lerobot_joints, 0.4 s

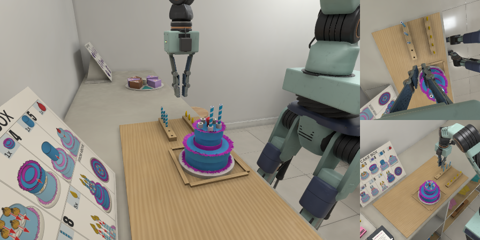R joints -16 38 -42 104 32 52 49, 495 -129 194, -1 1 -100, -100 1 1, 13. Torso joints 427. Base. Camera 708 508 383, -29 -87 -40, -95 31 2
{"j1.pos": -16.3, "j2.pos": 37.7, "j3.pos": -42.4, "j4.pos": 103.9, "j5.pos": 32.1, "j6.pos": 51.9, "j7.pos": 49.4, "grip.pos": 10, "t1.pos": 427.1, "forward.pos": 0.0, "left.pos": 0.0, "turn_left.pos": 0.0}

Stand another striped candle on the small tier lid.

{"j1.pos": -3.2, "j2.pos": 48.2, "j3.pos": -37.5, "j4.pos": 94.1, "j5.pos": 36.2, "j6.pos": 50.7, "j7.pos": 41.6, "grip.pos": 10, "t1.pos": 427.1, "forward.pos": 0.0, "left.pos": 0.0, "turn_left.pos": 0.0}
